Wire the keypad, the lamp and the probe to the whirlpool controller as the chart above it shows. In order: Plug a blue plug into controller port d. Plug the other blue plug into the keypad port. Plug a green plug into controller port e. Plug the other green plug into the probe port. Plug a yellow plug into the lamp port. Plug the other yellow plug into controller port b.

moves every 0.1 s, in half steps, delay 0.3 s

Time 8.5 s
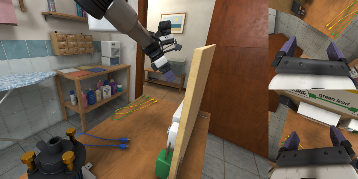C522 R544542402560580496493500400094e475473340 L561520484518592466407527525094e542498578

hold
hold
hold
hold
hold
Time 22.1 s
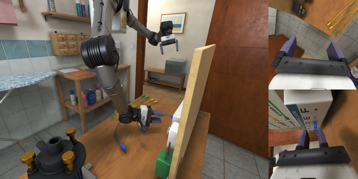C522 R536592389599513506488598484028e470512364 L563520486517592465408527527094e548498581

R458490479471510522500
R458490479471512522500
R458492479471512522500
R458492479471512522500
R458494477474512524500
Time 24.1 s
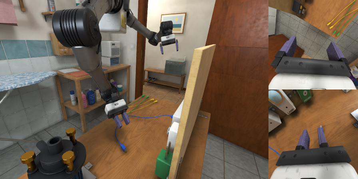C522 R489590366548559435417506445028e458494353 L563520486517592465408527527094e548498581

R503522492
hold
hold
hold
R504510496500498500508
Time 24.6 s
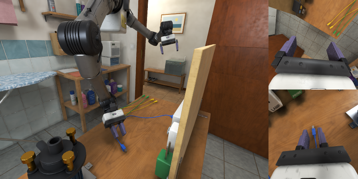C522 R487600361544558431415500447028e458501356 L563520486517592465408527527094e548498581

R507520491
R509526491500496500500
R509526489500496500500
R507528491
R507528491500498500500
R507526491
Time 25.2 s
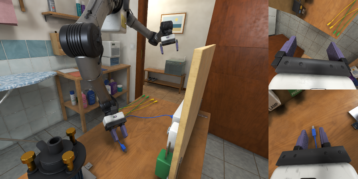C522 R488604360545558432416500445036e458503358 L563520486517592465408527527094e548498581

R505524492
hold
R500504500
R500500500
R500500500500500502464
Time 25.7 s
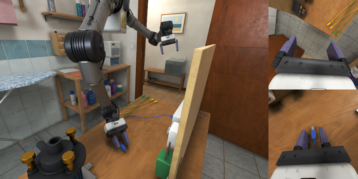C522 R490611357546558432417500444036e459508361 L563520486517592465408527527094e548498581

hold
R500500500
hold
hold
hold
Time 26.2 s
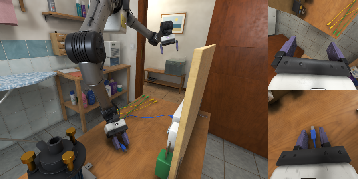C522 R490611357545558433417499444035e459508361 L563520486517592465408527527094e548498581

hold
hold
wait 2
R500482500
R500458500e504466476
R502428500502498498500
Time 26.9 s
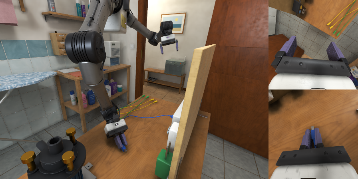C522 R490611357545558433417499444013e459508361 L563520486517592465408527527094e548498581

R508410505506498494500
R522406525511496487500
R541418543519496481500
R556444562524494476500
R567472572526492474500
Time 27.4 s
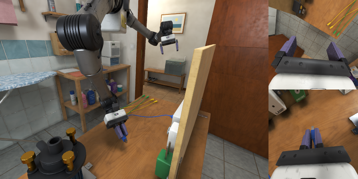C522 R490598358547559434418502443013e459497354 L563520486517592465408527527094e548498581

R571492577528492472500
R570500579528492472500
R569502577528492474500
R569504577528492474500e519538521
R569504577528492474500e522540523
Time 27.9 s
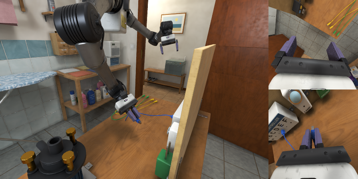C522 R506586375564560451425533443013e460492351 L563520486517592465408527527094e548498581

R569504577528492474500e520542527
R569502577528492474500e520544529
R567502576526492472500e520546533
R569502575526492472500e523548537
R569504575528492474500e525548540
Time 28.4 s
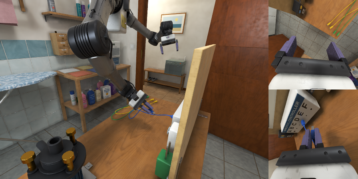C522 R525586395580552470440563451013e464502357 L563520486517592465408527527094e548498581

R569504577528492474500e527548544
R569504577528492474500e529548550
R567504578528492474500e532548554
R569504577528492474500e536548558
R569504577526494474500e540546563
